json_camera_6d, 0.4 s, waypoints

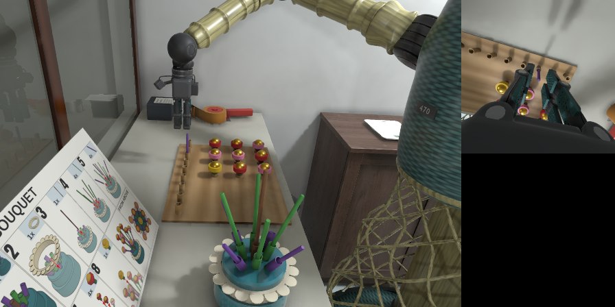R -157 -104 1052, -6 89 45, -4 -45 89, 26. Base. Camera 1324, 6 -89 -45
{"arm": {"position": [-0.157, -0.104, 1.052], "rotation": [-0.997, -0.040, -0.061, -0.037, -0.450, 0.892], "gripper": 0.026}, "base": [0.000, 0.000, 0.000]}

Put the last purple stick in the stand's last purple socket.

{"arm": {"position": [-0.161, -0.058, 1.081], "rotation": [-0.998, -0.035, -0.058, -0.036, -0.456, 0.889], "gripper": 0.026}, "base": [0.000, 0.000, 0.000]}
